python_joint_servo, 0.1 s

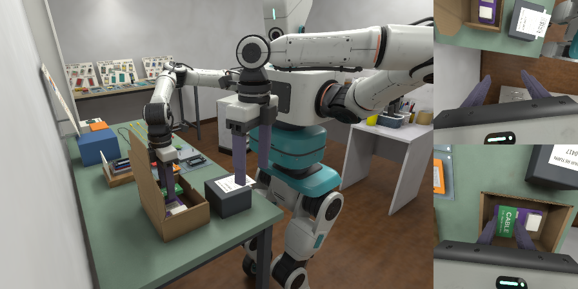R joints 102 12 -110 75 -73 77 -121, 518 -44 60, -1 0 -100, 1 100 0, 44. L joints 138 48 -119 108 -59 89 -22, 407 235 226, 0 0 -100, -96 -28 0, 84. Torso joints 347. Base. Camera 740 620 519, -48 -78 -41, -84 54 -4
right.servo_j([1.784, 0.208, -1.912, 1.306, -1.279, 1.348, -2.107])
right.gripper.move(0.044)
left.servo_j([2.402, 0.836, -2.083, 1.884, -1.033, 1.557, -0.381])
left.gripper.move(0.084)
torso.move(0.347)
base.move(0.000, 0.000, 0.000)

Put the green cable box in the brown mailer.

right.servo_j([1.755, 0.199, -1.948, 1.303, -1.294, 1.296, -2.104])
right.gripper.move(0.039)
